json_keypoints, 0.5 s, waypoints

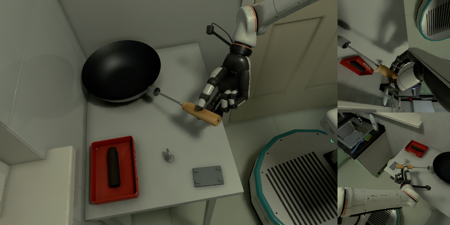R 562 -215 946, 85 52 -8, -19 17 -97, 26, tips 22 45 175, 33 93 178, 9 92 177, -14 61 79, -31 60 72. Base. Camera 753 179 1611, -12 -53 -84, -94 33 -8
{"arm": {"points": [460.0, -276.9, 954.7, 566.6, -218.7, 968.2, 557.9, -210.9, 923.2], "thumb": [21.7, 44.7, 175.5], "index": [32.9, 92.7, 177.8], "middle": [8.7, 92.2, 177.0], "ring": [-14.1, 60.5, 79.5], "little": [-31.2, 59.9, 71.9]}, "base": [0.0, 0.0, 0.000]}

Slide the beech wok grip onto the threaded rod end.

{"arm": {"points": [498.7, -347.7, 933.8, 604.0, -288.2, 940.2, 598.1, -282.9, 909.4], "thumb": [24.0, 75.7, 164.5], "index": [31.6, 78.2, 173.1], "middle": [7.8, 76.1, 170.7], "ring": [-14.3, 60.8, 79.3], "little": [-30.6, 59.8, 71.7]}}
